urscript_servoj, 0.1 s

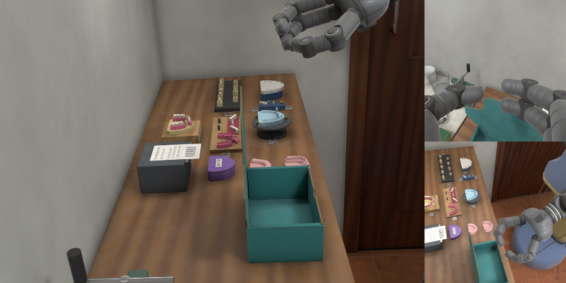R joints 147 -11 -120 121 -73 -24 -53, 727 165 397, 93 -1 -36, 2 -100 8, 23, tips 0 -28 159, 15 17 160, -15 17 160. Torso joints 629. Base. Camera 1030 936 634, -19 -88 -44, -96 25 -8
servoj([2.5587, -0.1863, -2.0857, 2.1179, -1.2799, -0.4222, -0.9219])
rq_move(217)
set_thumb([0.000, -0.028, 0.159])
set_index([0.015, 0.017, 0.160])
set_middle([-0.015, 0.017, 0.160])
set_torso([0.629])
set_base([0.000, 0.000, 0.0000])

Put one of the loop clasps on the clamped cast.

servoj([2.5566, -0.1840, -2.0887, 2.1166, -1.2815, -0.4189, -0.9180])
rq_move(229)
set_thumb([0.000, -0.021, 0.159])
set_base([-0.009, 0.044, -0.0562])
